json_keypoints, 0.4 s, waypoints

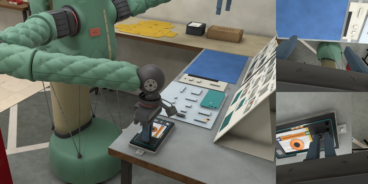R 791 -457 35, -1 0 -100, 17 -99 0, 11. L 694 315 318, 0 0 -100, 0 -100 0, 110. Camera 1212 -1102 600, -52 72 -46, 80 60 3
{"right": {"points": [791.2, -456.9, 154.8, 787.9, -441.5, 34.8, 793.2, -472.3, 34.8]}, "left": {"points": [693.7, 314.3, 437.5, 693.5, 249.6, 317.4, 693.5, 379.6, 317.7]}}

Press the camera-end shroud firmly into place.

{"right": {"points": [790.7, -455.6, 145.7, 788.5, -446.2, 25.6, 791.9, -465.9, 25.7]}, "left": {"points": [694.0, 314.8, 437.1, 693.9, 250.0, 317.0, 693.8, 380.0, 317.3]}}
